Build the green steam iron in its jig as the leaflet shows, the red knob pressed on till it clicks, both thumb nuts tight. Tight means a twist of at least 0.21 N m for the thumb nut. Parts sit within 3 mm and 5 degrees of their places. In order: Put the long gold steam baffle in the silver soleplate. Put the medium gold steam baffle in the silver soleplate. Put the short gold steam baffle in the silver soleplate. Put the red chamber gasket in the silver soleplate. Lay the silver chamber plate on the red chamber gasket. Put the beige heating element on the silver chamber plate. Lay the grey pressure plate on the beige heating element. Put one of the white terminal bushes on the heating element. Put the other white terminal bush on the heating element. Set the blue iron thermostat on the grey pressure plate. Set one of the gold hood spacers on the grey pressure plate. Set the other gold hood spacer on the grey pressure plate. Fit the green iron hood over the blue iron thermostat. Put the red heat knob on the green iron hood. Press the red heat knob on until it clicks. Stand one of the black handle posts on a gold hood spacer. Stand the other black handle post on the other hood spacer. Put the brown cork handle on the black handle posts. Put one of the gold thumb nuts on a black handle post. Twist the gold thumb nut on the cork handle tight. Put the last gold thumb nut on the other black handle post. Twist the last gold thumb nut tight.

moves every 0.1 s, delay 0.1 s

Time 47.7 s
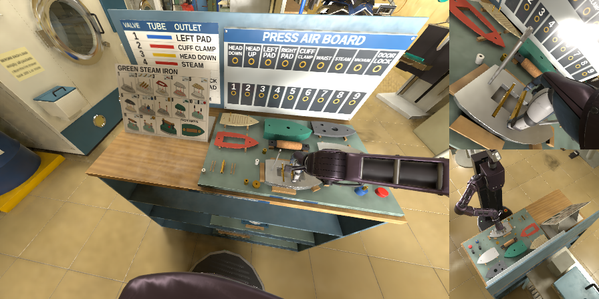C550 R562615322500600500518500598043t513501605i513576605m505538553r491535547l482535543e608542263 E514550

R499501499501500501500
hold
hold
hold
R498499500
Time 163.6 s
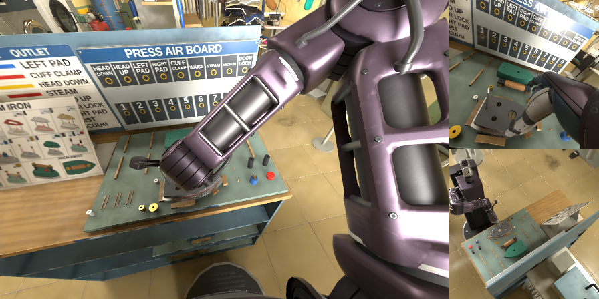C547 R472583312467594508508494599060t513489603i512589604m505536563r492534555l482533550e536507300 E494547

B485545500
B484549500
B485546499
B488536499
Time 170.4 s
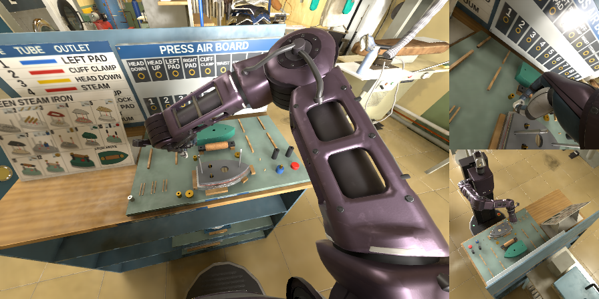C547 R470591335500600500502500600002t513529604i513549605m505537554r492534549l482534544e536518308 E494547

R545495500500485500500e556496496
R538515499499487499500r499501499e547513502
R522534499e526526509
R508543499e507530513
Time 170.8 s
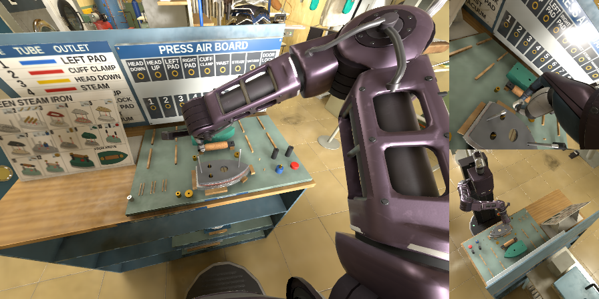C547 R486590335500600500483500599002t513529604i513549605m505538553r492535548l482535543e553521308 E494547

R500539499e497526512
R499526499e496516507
R500512499
hold
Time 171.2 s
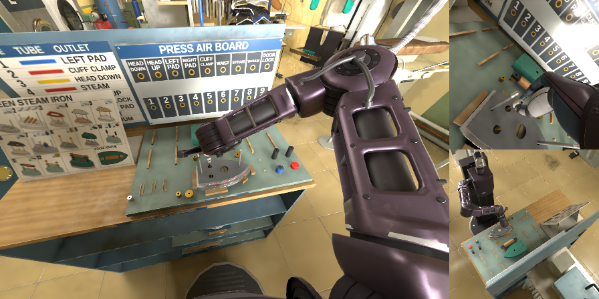C547 R487603335500600499483501598002t513529604i513549605m505538553r491535548l482535543e552528311 E494547

R499500499
hold
hold
hold
hold
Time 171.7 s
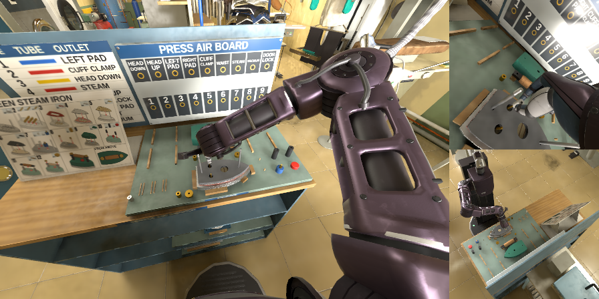C547 R487604335500600500483500598002t513529604i513549605m505538553r491535548l482535543e552528311 E494547

hold
R499499498
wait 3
R498503499
R498506499501499501500
hold
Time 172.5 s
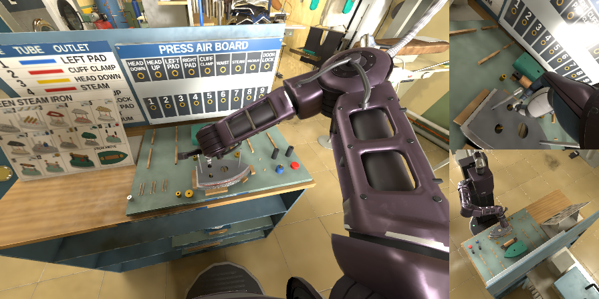C547 R487604335500600500483500598002t513529604i513549605m505538553r491535548l482535543e552529312 E494547

R499502499500500500500
hold
hold
hold
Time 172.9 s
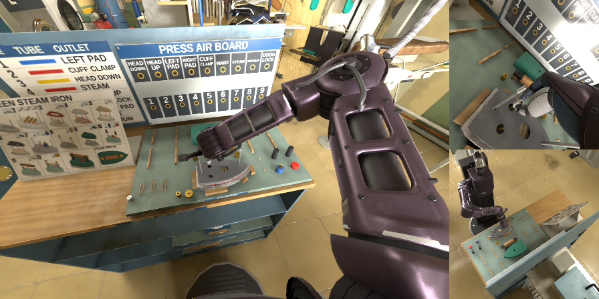C547 R487605335500600500482500598002t513529604i513549605m505538553r491535548l482535543e551529312 E494547

R499508499
R499516499
R499518499
R499513499
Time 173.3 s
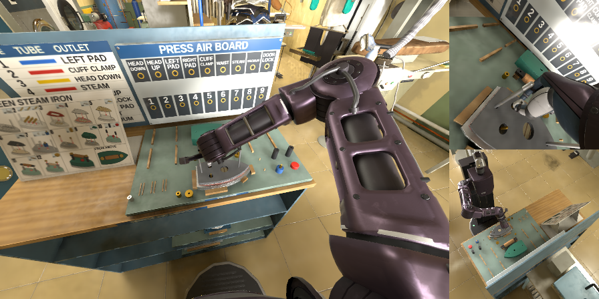C547 R487610335500600500482500598002t513529604i513549605m505538553r491535548l482535543e551533313 E494547

R499507499
hold
hold
hold
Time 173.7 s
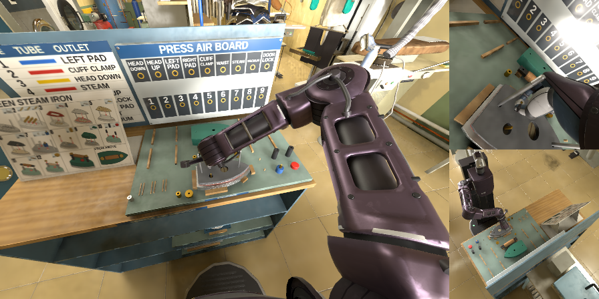C547 R487612335500600500482500598002t513529604i513549605m505538553r491535548l482535543e550534313 E494547

hold
Rt501507498i501493498
Rt500501500i500499500
R499500499t500498500i500502500
Rt500496500i500504500
Rt500493500i499507500m500500502r500500501l500500501
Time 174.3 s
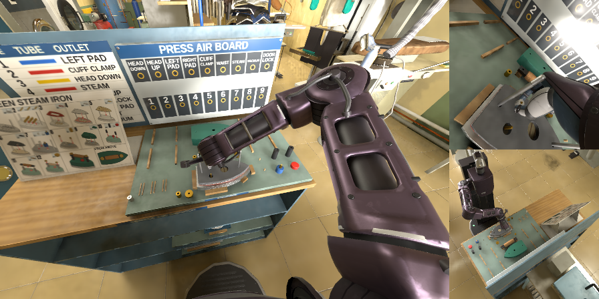C547 R487612335500600500482500598006t513526605i513552605m505538553r491535548l482535543e550534313 E494547

Rm500500503l500499503
Rt500497500m500499503r500499505
Ri500501500m500498504r500499504l501498503
Rm500499504l501499503
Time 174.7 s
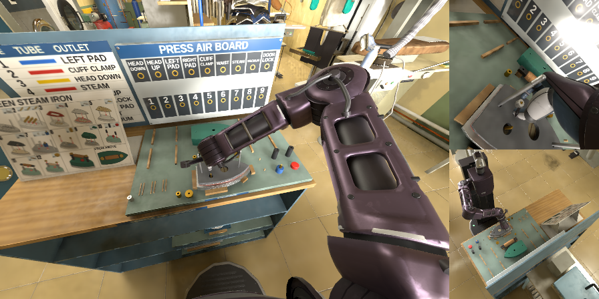C547 R487612335500600500482500598013t513521605i512558606m505536557r491534552l482533546e550534313 E494547

Rm500499503r500500502l501499502
Rm500500502
R500499499m500500502r500500502l500500501
R500496499l500500501
R499491499m500500502r500500502l500500501
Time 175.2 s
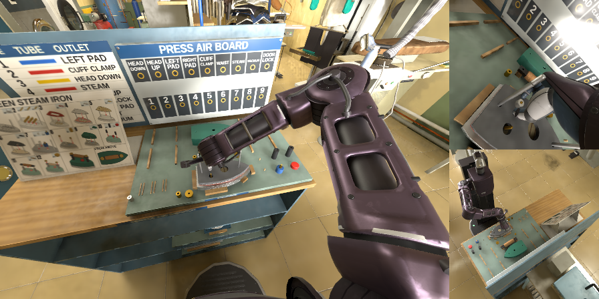C547 R487612335500600500482500598013t513521605i512558606m506536561r491534554l482532549e551534313 E494547

R499488498m500501501
R499487498m500501501
R499490499
R499494499
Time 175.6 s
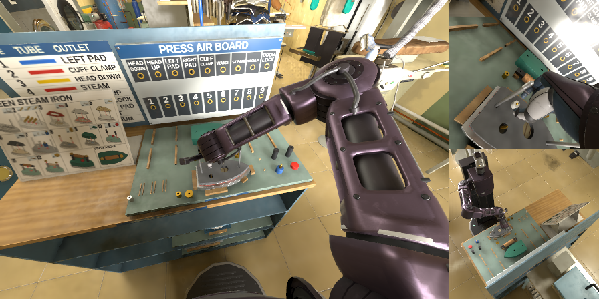C547 R487607335500600500482500598013t513521605i513558606m506536562r491534556l482532550e551531312 E494547

hold
hold
hold
R499486499t500499500i500501500
R499470499
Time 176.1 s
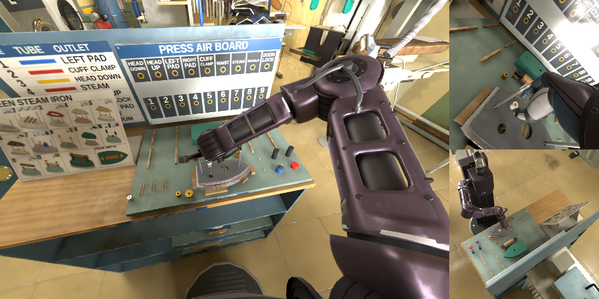C547 R487607335500600500482500598013t513521605i513558606m506536562r491534556l482532550e552530312 E494547

R498453499
R495446498e505465484
R485449493500498500500e495467485
R472459487500496500500
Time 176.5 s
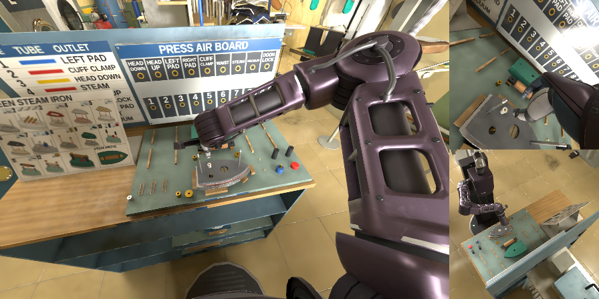C547 R486589335500600500482500598015t513520605i513559606m506537562r491534556l482532550e553518306 E494547

R459483482500491500500
R452505480500488500500
R449521478500486500500
R449526478500487500500
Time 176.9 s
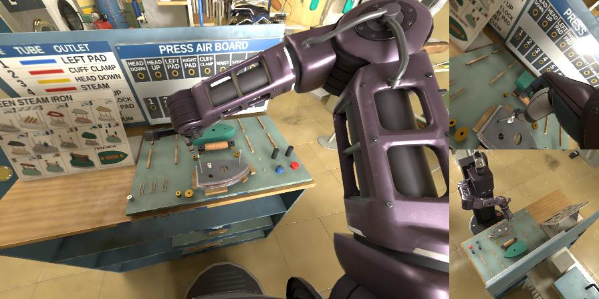C547 R471584328500600500470500595015t513520605i513559606m506537562r491534556l482532550e540517307 E494547

R449528477500488500500
R449528477500488500500
R450528477500488500500e460538507
R450527477500488501500e464552508
